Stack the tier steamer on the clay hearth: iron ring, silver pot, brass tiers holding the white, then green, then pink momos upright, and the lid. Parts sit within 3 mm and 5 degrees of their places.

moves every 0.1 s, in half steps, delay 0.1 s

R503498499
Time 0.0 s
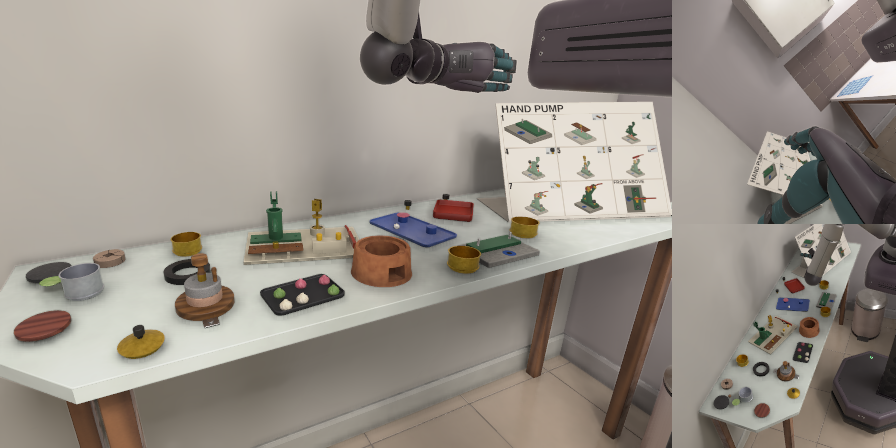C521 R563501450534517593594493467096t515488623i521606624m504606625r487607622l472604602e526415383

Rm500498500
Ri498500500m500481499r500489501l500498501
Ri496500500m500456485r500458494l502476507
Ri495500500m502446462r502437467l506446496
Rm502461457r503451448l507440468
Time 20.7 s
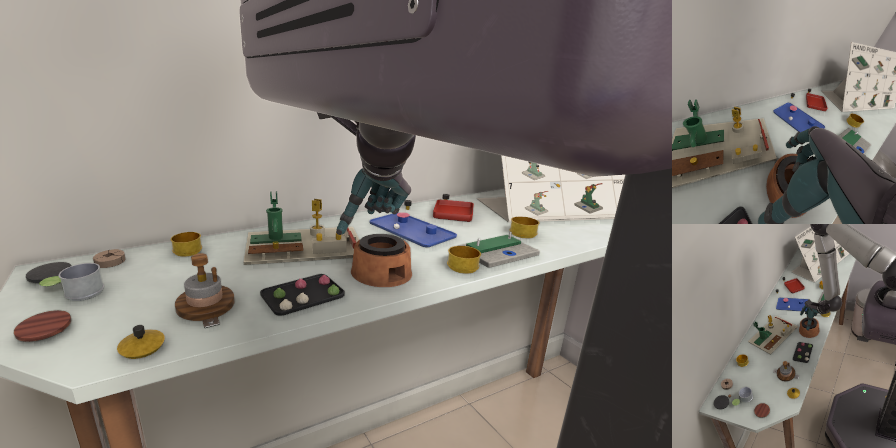C521 R507561415465591520550500586067t515491624i515602624m506544573r490541564l478539557e522431403

R371466471504496509500l500500502
R371474471504496509500r500499501
R369480472504496509500r500499501
R369488472504496509500
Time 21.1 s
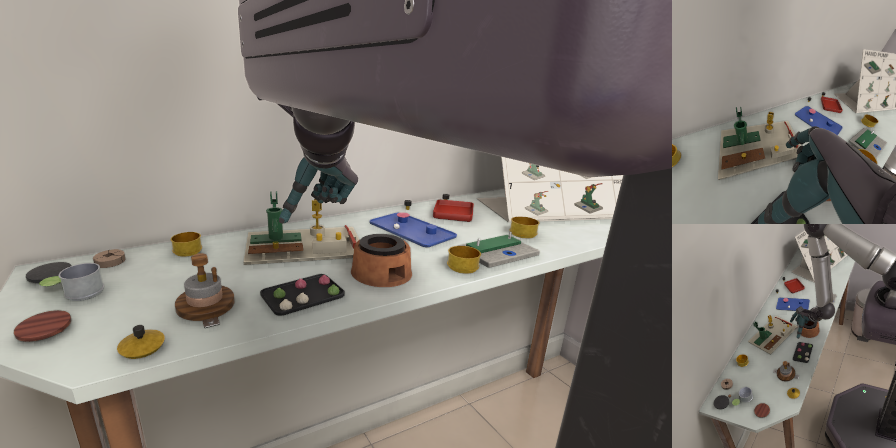C521 R485555410460589522548500588067t515491624i515602624m506544574r490541565l478539559e509428399

R367494471504494509500l501500500
R368500470504494509500
R368502470504496509500e432530475
R369508471504496509500e436538477
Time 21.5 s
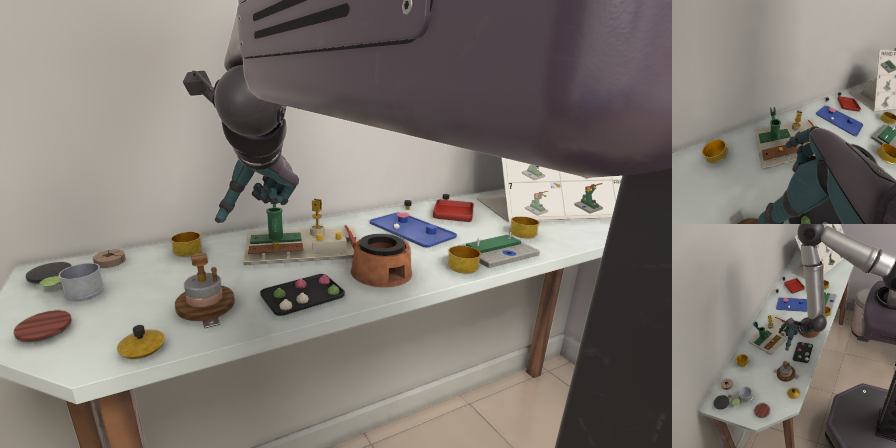C521 R461553406455586523546500589067t515491624i515602624m506544574r490540566l479539559e496430394

R370514473504496509500
R372524474504496509500
R373532472504494509500
R375540473504494509500
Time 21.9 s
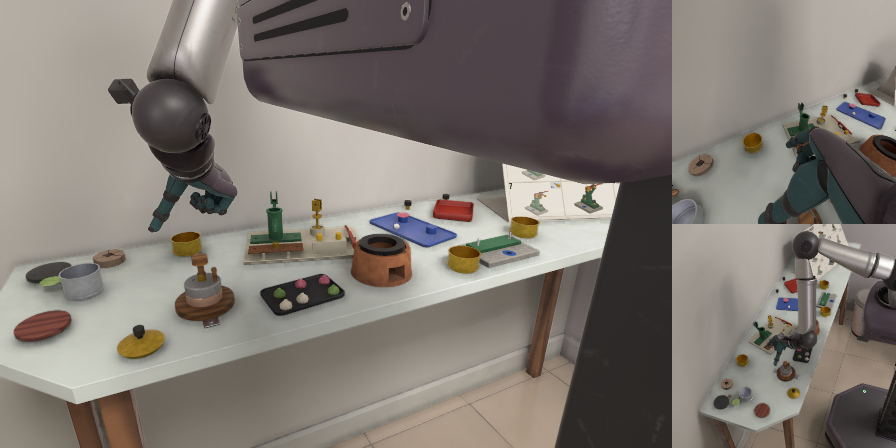C521 R438556401450583524544500590067t515491624i515602624m506544574r490540566l479539559e485437390

R379544473504496509500
R391542477503496508500
R408536479503496508500
R432526484
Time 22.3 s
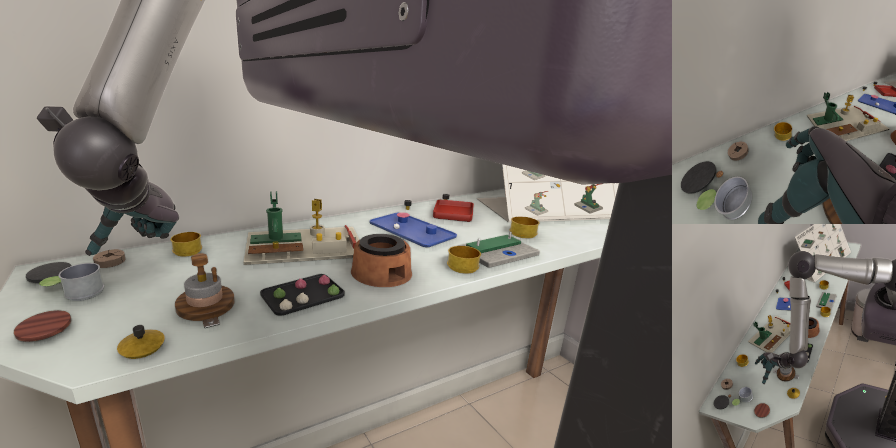C521 R416563397446580525541500591067t515491624i515602624m506544574r490540566l479539559e473449383

R454518488502498505500
R476508495
hold
hold
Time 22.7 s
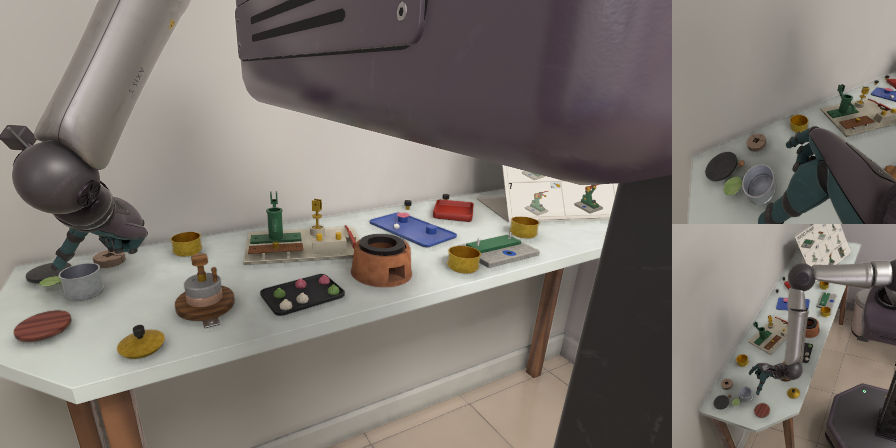C521 R406567395443579525540500592067t515491624i515602624m506544574r490540566l479539559e469455379

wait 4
R504498500
hold
hold
hold
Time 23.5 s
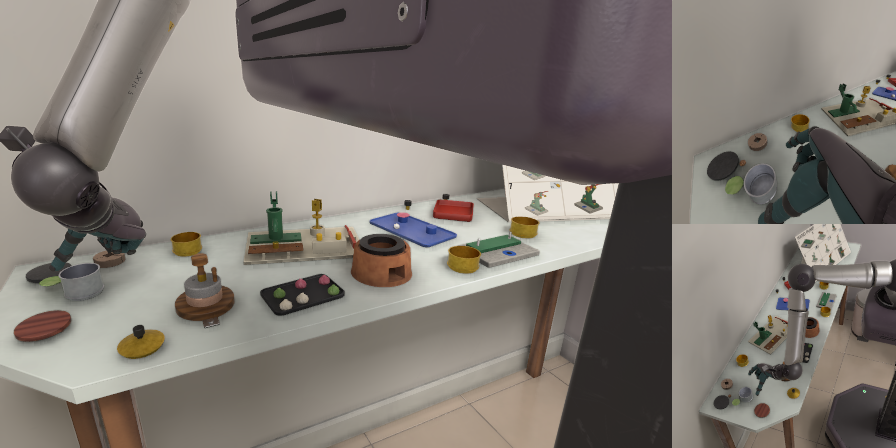C521 R406567395443578525540500592067t515491624i515602624m506544574r490540566l479539559e468455379

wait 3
R486516506t500512500i500491501
R470536512
R456554516t500504500i500492501
R455556518t500499500i500498500
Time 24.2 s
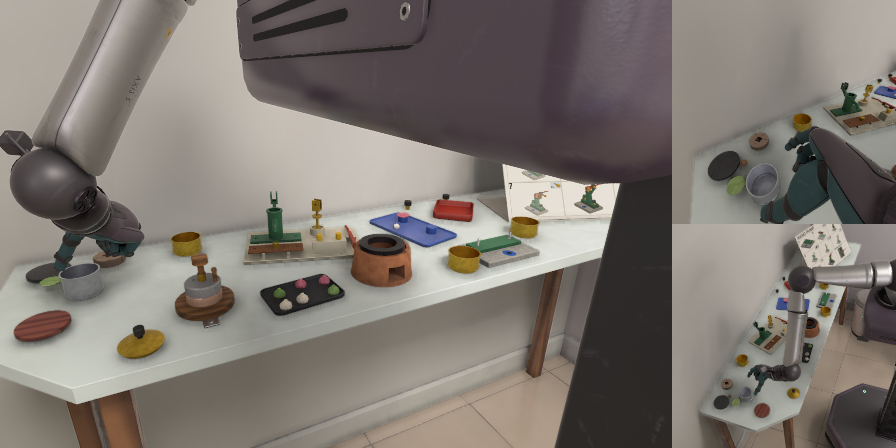C521 R404570396443578525540500592054t515501625i516595625m506544574r490540566l479539559e468458379

R464548513t500505500i500493500m500500499r500500499
R478536509t500503500i500499500m500499500r499500500
R491520504t500506500i500494500m500500499r500500499
Rt500499500i500502500m500500501r500500501
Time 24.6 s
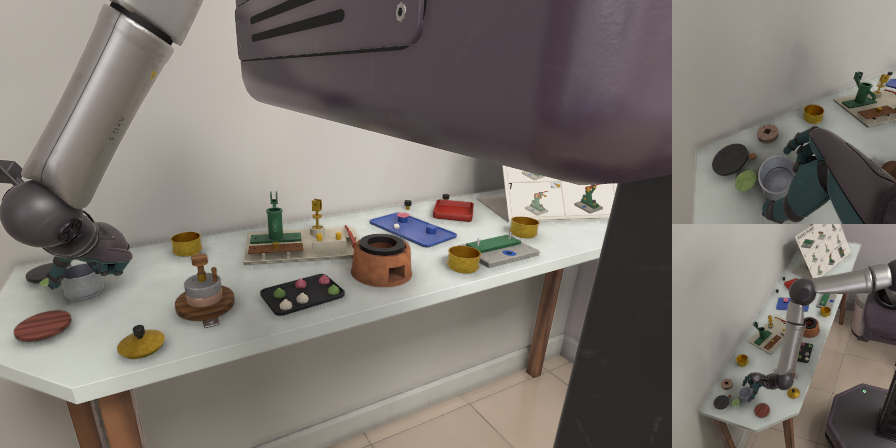C521 R397579399443578525540500592048t515504625i516589625m506544574r490540566l479539559e465468375

hold
hold
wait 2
Rt500504500i500495500
hold
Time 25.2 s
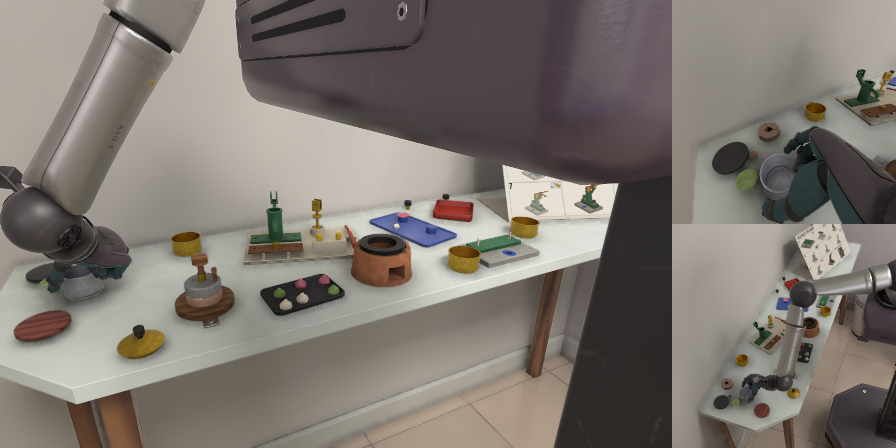C521 R396580399443578525540500592049t515503625i516591626m506544575r490540567l479539559e465469375

Ri499495500
Rt499504500i499495500
hold
Rt500503500i500496500
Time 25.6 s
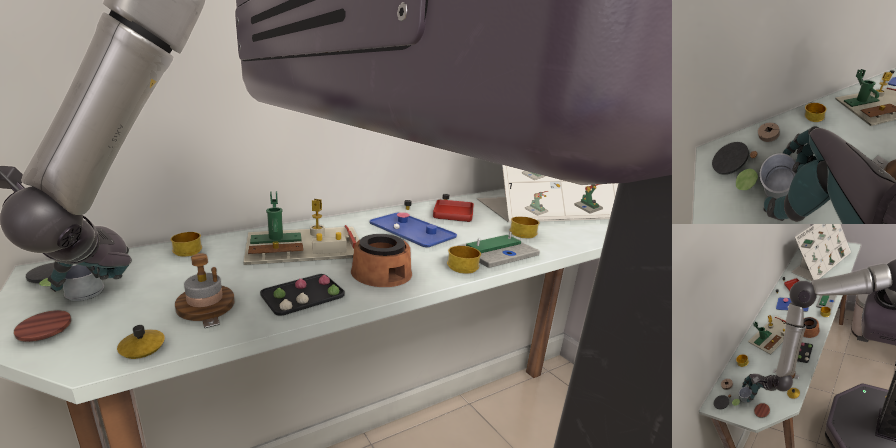C521 R396580399443578525540500592040t515508625i515583626m506544575r490540567l479539559e465469375

Rt500503500i500495500
Rt500503500i500495500
Rt501500500i500499500m500500499
Rt501505500i501495500m500500498r500500499l500500499
Rt500510499i501491499m500500497r500500497l500500497
Rt500513499i501488499m500500497
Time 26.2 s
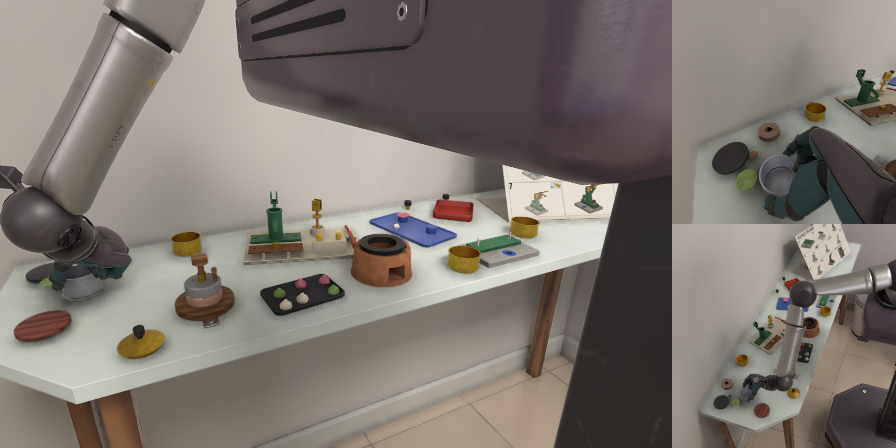C521 R396580399443578525540500592037t515510625i515580626m506544574r490540566l479539559e465469375

Rm500500497r500500497l501500497
Rt500513499i501486498m500500497r500500497
Rm500500497r500500497l501501498
Rm500500497r500500497l500501498
hold
Rt501514499m500500497r500501497l500500498
